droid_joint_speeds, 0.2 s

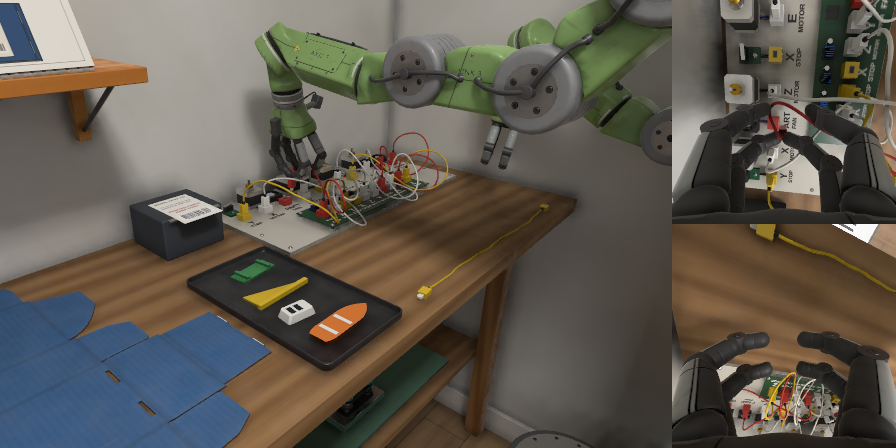R joints 3 -44 78 86 70 -151 -46, 403 -184 89, 13 11 -99, -33 94 6, 27, tips 19 -22 131, 18 21 131, -18 21 130, -18 -21 131. L joints -2 40 39 19 50 -112 40, 690 120 85, 9 -24 -97, -100 -2 -8, 37, tips 18 30 146, 18 -23 146, -18 -10 143, -18 6 142. Torso joints 645. Base. Camera -28 831 416, 60 -69 -41, -75 -66 1

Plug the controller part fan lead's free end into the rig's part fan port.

[0.00, 0.01, 0.00, -0.01, 0.00, 0.00, 0.00, 0.79, 0.000, 0.000, 0.000, 0.000, 0.000, 0.000, 0.000, 0.000, 0.000, 0.000, 0.000, 0.000, 0.05, 0.44, -0.51, -0.15, -0.01, 0.21, -0.18, 0.70, 0.000, 0.000, 0.000, 0.000, 0.000, 0.000, 0.000, 0.000, 0.000, 0.000, 0.000, 0.000, 0.000, 0.000, 0.000, 0.00]
